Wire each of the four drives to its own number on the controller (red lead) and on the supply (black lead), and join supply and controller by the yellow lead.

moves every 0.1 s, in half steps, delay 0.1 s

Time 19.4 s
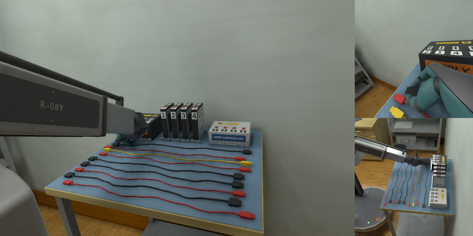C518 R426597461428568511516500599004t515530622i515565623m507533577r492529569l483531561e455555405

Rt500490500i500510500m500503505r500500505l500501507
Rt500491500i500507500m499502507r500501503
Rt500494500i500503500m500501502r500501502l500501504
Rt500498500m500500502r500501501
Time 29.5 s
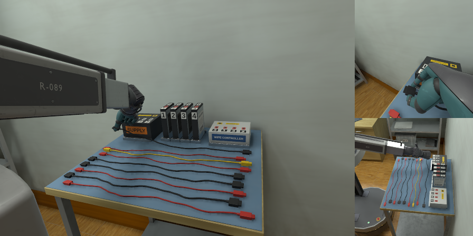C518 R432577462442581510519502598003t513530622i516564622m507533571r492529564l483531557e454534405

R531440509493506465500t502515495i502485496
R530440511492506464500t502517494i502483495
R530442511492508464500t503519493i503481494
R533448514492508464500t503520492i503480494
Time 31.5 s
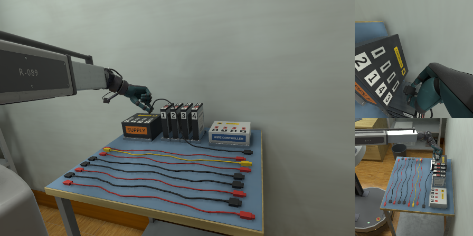C518 R465568479567569472538500592003t513529622i515564622m507533570r492529563l483531557e424526441

R500518500494502484500r500500499
R502510501
R503504499498500499500
R503500499498500499500
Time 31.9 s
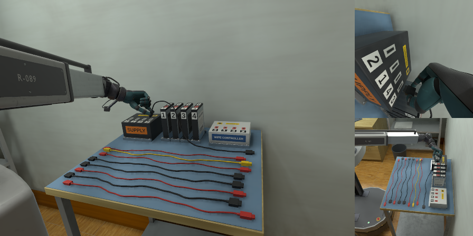C518 R465570479571563470539500592004t514529622i516564622m507533570r492529563l483531557e422530442

hold
hold
R497504501499496502500
R494506504497494503500
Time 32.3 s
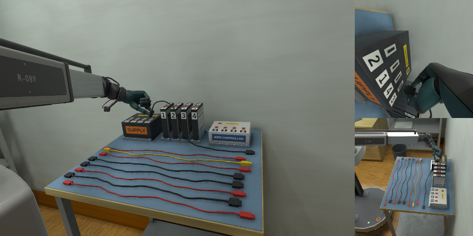C518 R465570479572563470538501593004t514529622i516564622m507533570r492529563l483531557e421531442

R492506503495492502500
R492506503497492501500
R499506502
R506504501
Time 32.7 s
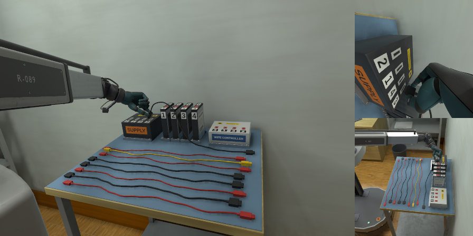C518 R463572479573563472533503594004t514529622i516564622m507533570r492529563l483531557e421531442

R511504500499500502500
R513506499
R514508497
R512508497
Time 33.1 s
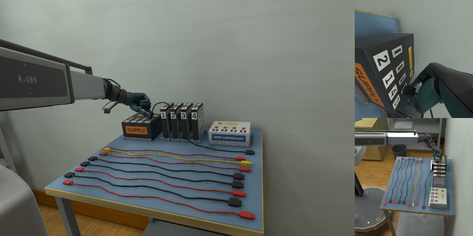C518 R465573479572563472533504594004t514529622i516564622m507533570r492529563l483531557e422532442

hold
hold
hold
hold
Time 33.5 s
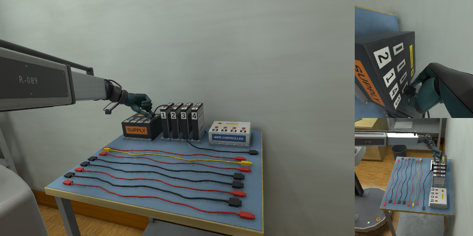C518 R466574479572563472533504594003t513530622i516564622m507533570r492529563l483531557e423533442

hold
hold
R500500500507502509500t500508498
R497498501515506522500
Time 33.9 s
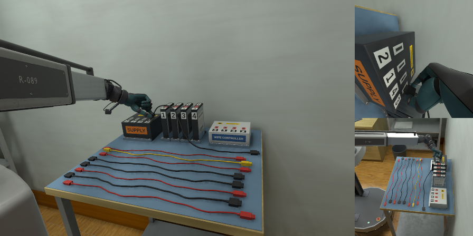C518 R465574479570566473534503594003t513530622i515564622m507533570r492529563l483531557e424532441

R496496500517506527500t502511497i502489498
R496496500517504527500t503513496i502486497
R497498501517504527500t504514495i503484496
R497498501515504526500t503512497i502486497
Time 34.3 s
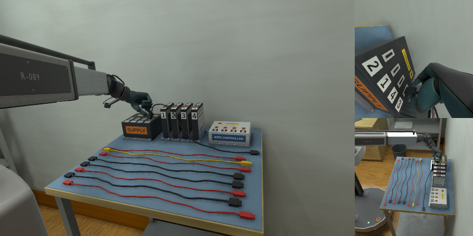C518 R464573479557580479537498593003t512530622i516564622m507533570r492529563l483531557e427528439

R500498500515502526500t503507498i501491498
R504498500512500527500t503508498
R507498499512500527500i501492498
R505498498511500524500
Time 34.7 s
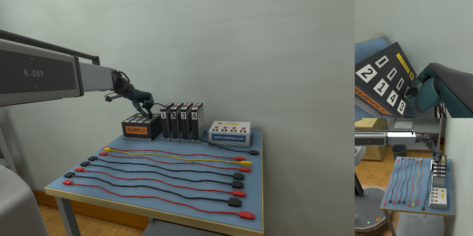C518 R463573480539591487539497592004t512529622i516563622m507533570r492529563l483531557e434524435

R504500500504498511500
R502502501496496494500t503510497i501493499
R502502501
Rt503512496i501490498
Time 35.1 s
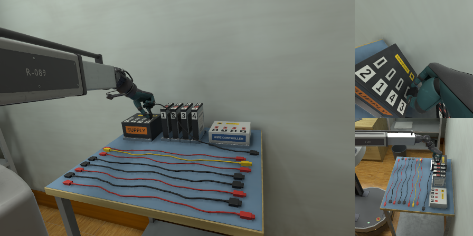C518 R463573479535593489538497593003t513530622i516564623m507533570r492529563l483531557e437522433

R503502499501500498500t504515496i502486497
R502502501t504518495i502484496
Rt504519493i503482495
Rt504522492i503480494
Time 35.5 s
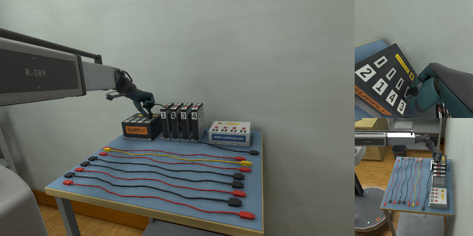C518 R463573479536593489538496593003t513530622i516563622m507533570r492529563l483531557e436523433

Rt504523492i503479494
R502502501497500501500t506531486i505469488m500500501r499500500l501500502
R504504502497504503500t509545472i510455475m500500502
R504508500497508501500t510548468i511451470m500500501l501500501
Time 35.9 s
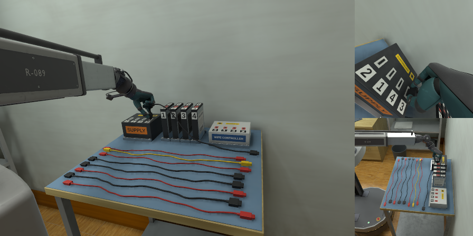C518 R463574479536593488538497593002t512531622i516563622m507533570r492529564l483531557e436523433

R504514500500508500500t511549467i511450469
R502520501503506499500t512547468m500500499
R504522502503506499500r500500498
R506524502503506499500
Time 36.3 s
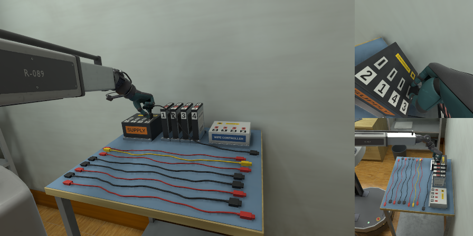C518 R463575479536593487543496590000t509535620i515566623m507533571r492529564l483531557e435524435

R506524502503504499500
R508526501
hold
hold
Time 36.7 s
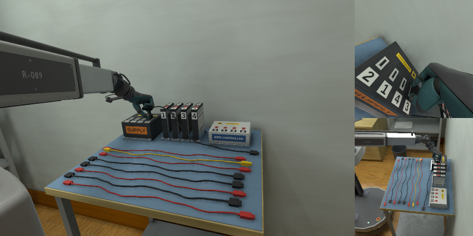C518 R463576479536592488545494589000t509535619i515566623m507533570r492529563l483531557e434526435

R509522504499500502500
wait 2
R509514504495494502500t513542473i511449471r499500500l500500501
R509508504489490504500t510528487i507464486m500500503r499500503l501499504
R510502502491490505500t507503499i502490498m500502508r499500506l500501510
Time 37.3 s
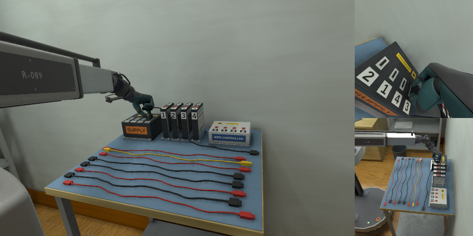C518 R463576479536592488544495590000t509535620i515566623m507533570r492529563l483531557e434526435

R510498502494494504500t505491501i500505500m500502510r500502511l500501508
R507490499498496506500t504492501i499507500r500502510l500501506
R505480498501496507500t503493501i499508500r500502507
R504474495505496513500t501496501i499504501m499501503r499502505l500501506
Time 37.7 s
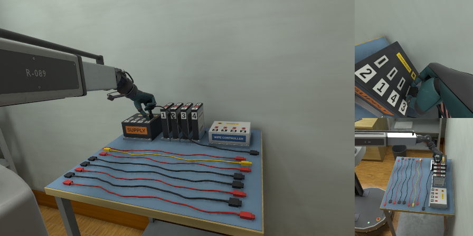C518 R464575480534593485539500592009t515527621i515568623m507534580r492530574l482531565e437523435

R506472496508494517500t500499500i500500501m499501503r499501502l500501505
R505476498506494516500t499501500m500501503
R505482498505496513500m500501503
R503488499
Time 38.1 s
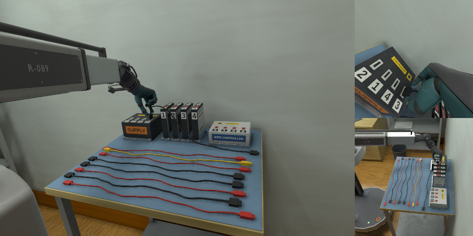C518 R464569479524597491535500594014t515524622i515571623m506536584r491532579l482532570e444516431

R503494499501500503500m500501503
hold
hold
hold
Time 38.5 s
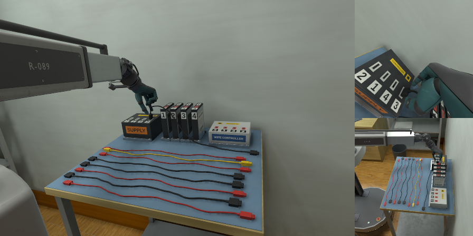C518 R464568479522597492535500594014t515524622i515571623m506537587r491532579l482532570e444515431

hold
hold
R503502499
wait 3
R506504501504500511500
R509510499508500521500
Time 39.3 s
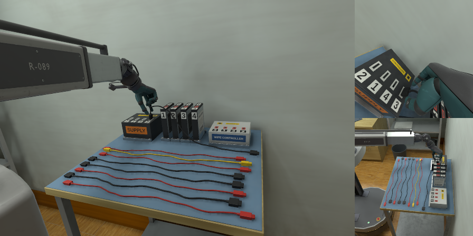C518 R464568479522597492535500594014t515524622i515571623m506537587r491532579l482532570e444515430

R510514498509500525500
R508516497509500525500
R509518499510500528500
R507518499512500529500
